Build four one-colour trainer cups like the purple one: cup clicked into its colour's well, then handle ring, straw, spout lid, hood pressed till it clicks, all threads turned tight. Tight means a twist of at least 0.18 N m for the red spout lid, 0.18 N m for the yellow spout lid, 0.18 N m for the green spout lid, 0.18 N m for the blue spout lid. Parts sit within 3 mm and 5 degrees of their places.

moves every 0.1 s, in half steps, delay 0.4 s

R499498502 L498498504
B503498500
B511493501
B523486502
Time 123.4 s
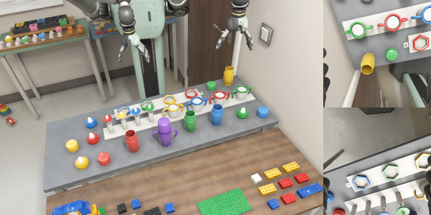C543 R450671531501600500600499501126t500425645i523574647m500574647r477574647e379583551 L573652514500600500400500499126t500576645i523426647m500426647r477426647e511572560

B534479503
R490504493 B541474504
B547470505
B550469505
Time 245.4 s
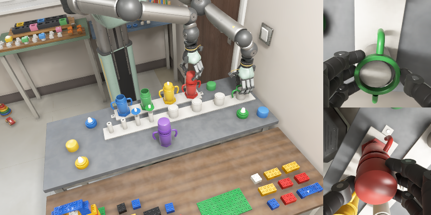C543 R525695521503600497581496442046t500466643i523519645m500530647r477521646e459595501 L591715511500600500471500596053t500537644i523476645m500466646r477473645e538620560

R496502503
R496498503
R496496503
hold
hold
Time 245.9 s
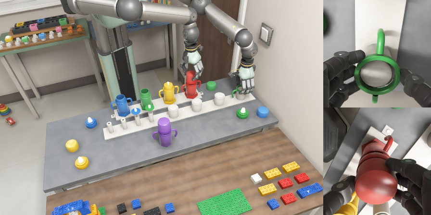C543 R525695521503600497581496442047t500466643i523520645m500530647r477522646e459595501 L591715511499600500471500596053t500537644i523476645m500466646r477473645e538619560

Rt500526492i500488496m500483496r500486496
R497496501t500500499i500499500m500499500r500499500
Rt500499500i500501500m500501500r500501500
hold
Rt500501500i500501500
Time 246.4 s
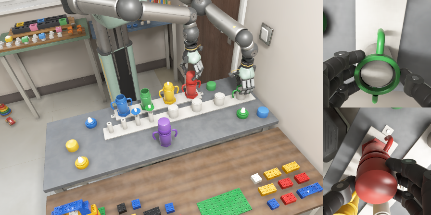C543 R525695521503600497581496442047t500466644i523520646m500531647r477522646e459595500 L591715510499600500471500596053t500537644i523476645m500466646r477473645e538619560

R495496502t500501500m500501500r500501500 L493494505
R495488502t500497500i500505500m500504500r500505500 L493488505
R497474501t500492500i500514500m500508499r500513499 L492476507e516482508
R496452500t500487501i500524500m500510499r500521499 L490452506e540454527
R491438496500498500500t500487501m500511499r500519499 L487426507500504500500e552436539
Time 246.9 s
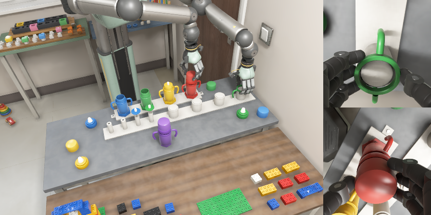C543 R525695521502600498581497442052t500463644i523522646m500533647r477524647e459595501 L591715510499600500471500596053t500537644i523476645m500466646r477473645e538619560

R475446483500486500500t500487501i500516500m500510500r500514500 L467410504500516500500e551430546
R459462470500474500500t500488500i500511500m500511500r500511500 L443406498500530500500e539430546
R437478451499460502500t500491500i500508500 L414404488500550500500e527432536
R419492437501448503500t500495500m500505500r500505500 L388408482500566500500e507420517
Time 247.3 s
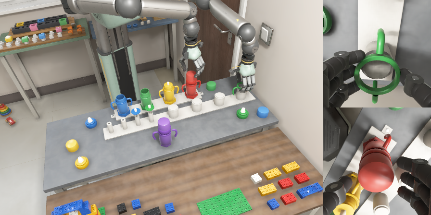C543 R525687521502600498581497442069t500455644i523539647m500541647r477539646e458591500 L591708510500600499471500596053t500537644i523476645m500466646r477473645e543614564

R407498427501440503500t500499500 L371414480502578501500e492408503
R396498417501432503500t500501500 L357420482502588501500e480416490
R391498414501428503500t500502500 L353440485502592501500e475440483
R392498417499426502500t500502500 L355462486502594501500e470458471
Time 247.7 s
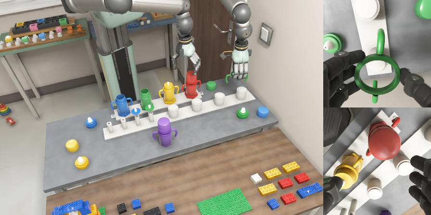C543 R515681513502600497593497463092t500442645i523553647m500552647r477552646e450583492 L578687509500600499500501600053t500537644i523476645m500466646r477473645e554597576

R393500415499426502500 L355482486502594501500e465472462
R393498415500426504500 L359494488501594503500e460480455
R394498416500428504500 L364500490501592503500e454482453
R394498416499426502500 L365500493500594500500
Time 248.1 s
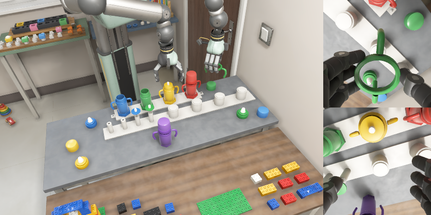C543 R492680495502600498599498515092t500443645i523554646m500553647r477554646e430577477 L548672505501600499561500579053t500537644i523476645m500466646r477473645e552579576

R395498419500426500500e390512479 L369498497500592500500
R393498415499426502500e387534479 L370498500500594500500
R393500415500426504500e393540487 L375500500500592500500e439492452
R396498417499426502500 L378502502502592501500e438498454
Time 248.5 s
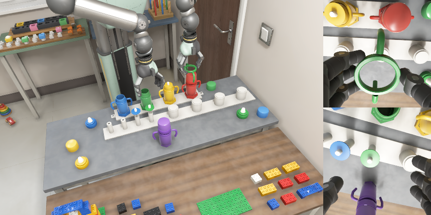C543 R469680476501600499576500565092t500444645i523554646m500553647r477554646e407571470 L517671502500600499598500519053t500537644i523476645m500466646r477473645e543573568

R396502417499424502500e414524506 L384512505502592501500e432502453
R400508419499426502500e427528508 L391528508499586502500e428504455
R396530417499426502500e438538507 L404552508499576502500
R396554417499424502500e451550504 L429576507500558500500
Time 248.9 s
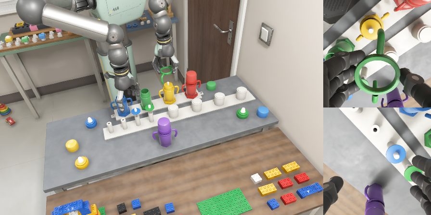C543 R445680456501600499530500595092t500444645i523554646m500553647r477554646e381576466 L489671501501600499586499450053t500537644i523476645m500466646r477473645e530569557

R396578417499424502500e468554502 L458588504500534500500
R399594416499426502500e480560499 L483584503499514502500
R405594421497430501500e495568497 L498564504499504502500
R411586431497436501500e503564495 L502538505
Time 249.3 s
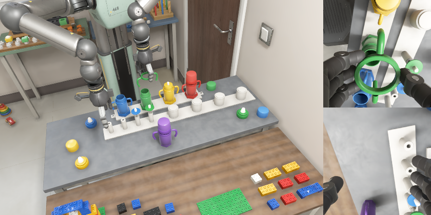C543 R422685437501600500475501597092t500444645i523554646m500553647r477554646e363582468 L466680502501600500541499409053t500537644i523476645m500466646r477473645e515570547

R430566447497450501500e514548494 L500516504
R460540469498468499500 L500504504
R484516487498484499500
R496504498
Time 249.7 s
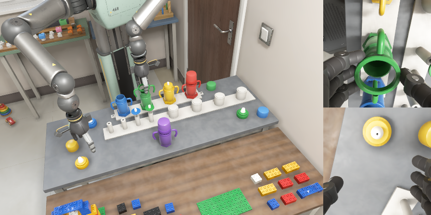C543 R400706418500600500429500570092t500444645i523554646m500553647r477554646e357595468 L462697502500600500531500405053t500537644i523476645m500466646r477473645e509581542

hold
hold
R501496503
hold
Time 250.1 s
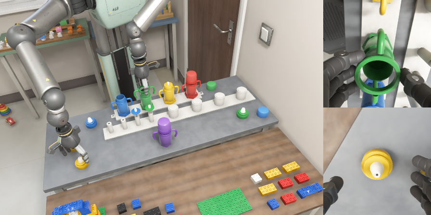C543 R391714412500600500416500554091t500444645i523554646m500553647r477554646e359602467 L462698502500600500531500405053t500537644i523476645m500466646r477473645e509583541

hold
R504496506
hold
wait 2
R500520504t500503500i500497500m500498500r500497500 L501504503
